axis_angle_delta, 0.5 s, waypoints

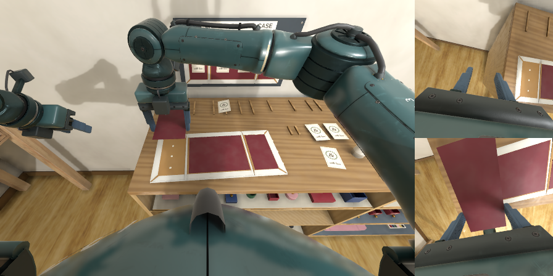R 422 104 186, 1 1 -100, 5 -100 -1, 86. L 422 375 175, 51 1 -86, 1 -100 -1, 50. Base. Head 0 48. Camera 108 0 485, 67 0 -74, 0 -100 0

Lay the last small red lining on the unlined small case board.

right position: -0.1 -0.1 0.0; gripper: 8.2
left position: 0.0 0.0 0.0; rotation: 0.24 0.94 0.25 0.8
base: 0.0 0.9 0.0
head: -0.1 0.0
